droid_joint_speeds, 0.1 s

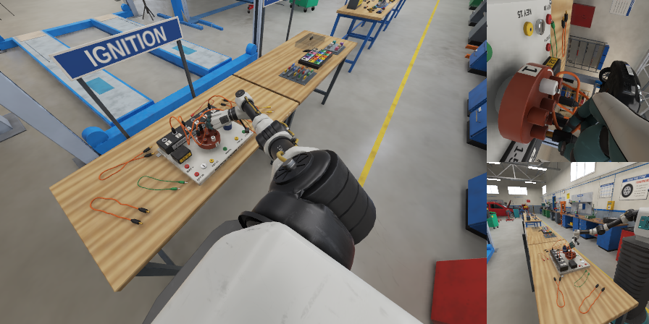R joints 34 42 43 104 -70 -156, 580 -469 147, 88 3 -47, 0 100 8, 2, tips 13 36 124, 15 60 126, 7 45 62, -10 43 56, -22 41 51. Torso joints 445. Base. Head -52 55. Camera 34 -61 736, 35 -45 -82, -79 -61 0

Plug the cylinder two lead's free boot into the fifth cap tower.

[0.22, -0.04, -0.40, -0.06, -0.11, -0.23, 1.00, 0.000, 0.000, 0.000, 0.000, 0.000, 0.000, 0.000, 0.000, 0.000, 0.000, 0.000, 0.000, 0.000, 0.000, 0.000, 0.000, 0.000, 0.000, 0.00, 0.00, 0.00]
